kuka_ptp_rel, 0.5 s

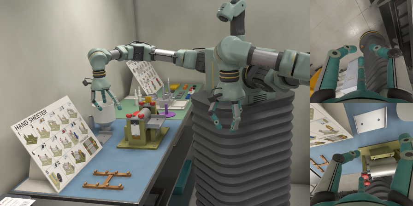R joints 104 51 -99 85 -119 112 -10, 543 -351 194, 0 0 -100, -99 -12 0, 118, tips 0 -12 147, 82 47 140, -83 47 140. L joints 132 74 -109 125 -112 125 -34, 338 363 269, 0 -1 -100, 75 -66 1, 33, tips 0 30 147, 18 -11 147, -18 -11 147. Torso joints 387. Base. Camera 974 1229 669, -39 -88 -28, -90 42 -7

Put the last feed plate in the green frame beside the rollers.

R: PTP_REL {A1 -1.76, A2 -0.39, A3 0.56, A4 -13.98, A5 -1.88, A6 1.23, A7 13.81}
L: PTP_REL {A1 0.01, A2 0.06, A3 -0.02, A4 -0.01, A5 -0.03, A6 0.02, A7 -0.07}
